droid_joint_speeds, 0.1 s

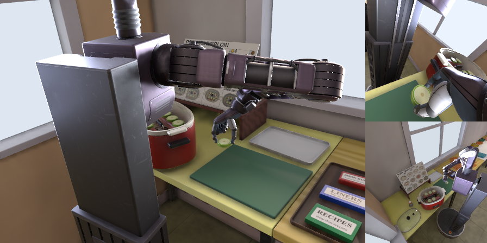R joints 70 69 -98 127 106 -59 -57, 260 -160 145, -20 -7 -98, -29 96 0, 28, tips 13 10 105, 12 63 106, 5 37 55, -8 36 49, -18 34 44. Torso joints 801. Base. Camera -515 -519 628, 75 50 -43, 52 -85 -8

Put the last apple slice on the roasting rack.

[0.25, -0.71, 0.20, 0.00, -0.01, -0.09, 0.77, 0.84, 0.000, -0.009, 0.000, 0.000, 0.000, 0.000, 0.000, 0.000, 0.000, 0.000, 0.000, 0.000, 0.000, 0.000, 0.000, 0.000, 0.000, 0.000, 0.00]
